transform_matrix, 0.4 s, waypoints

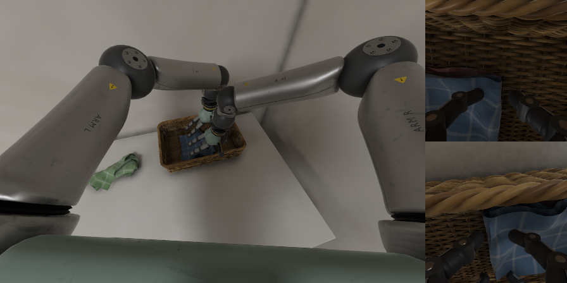R 537 23 53, 19 17 -97, -32 94 11, 28, tips 0 -24 145, 23 102 130, 0 22 147, -23 102 130. L 634 52 51, -2 10 -100, 31 -95 -10, 28, tips 0 23 145, 23 -101 130, 0 -22 146, -23 -98 133. Base. Camera 131 3 613, 61 3 -79, 4 -100 0
right matrix: -0.929 -0.320 0.187 0.537 -0.289 0.942 0.172 0.023 -0.231 0.105 -0.967 0.053; gripper: 0.028; thumb: 0.000 -0.024 0.145; index: 0.023 0.102 0.130; middle: 0.000 0.022 0.147; ring: -0.023 0.102 0.130
left matrix: 0.951 0.310 -0.023 0.634 0.311 -0.946 0.097 0.052 0.008 -0.099 -0.995 0.051; gripper: 0.028; thumb: 0.000 0.023 0.145; index: 0.023 -0.101 0.130; middle: 0.000 -0.022 0.146; ring: -0.023 -0.098 0.133
base: 0.000 0.000 0.000

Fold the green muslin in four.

right matrix: -0.923 -0.317 0.218 0.549 -0.308 0.949 0.076 -0.014 -0.231 0.003 -0.973 0.054; gripper: 0.029; index: 0.023 0.103 0.129; middle: 0.000 0.022 0.146
left matrix: 0.951 0.309 0.006 0.646 0.309 -0.951 -0.001 0.013 0.005 0.003 -1.000 0.054; gripper: 0.029; thumb: 0.000 0.024 0.145; index: 0.023 -0.102 0.129; middle: 0.000 -0.022 0.147; ring: -0.023 -0.102 0.129
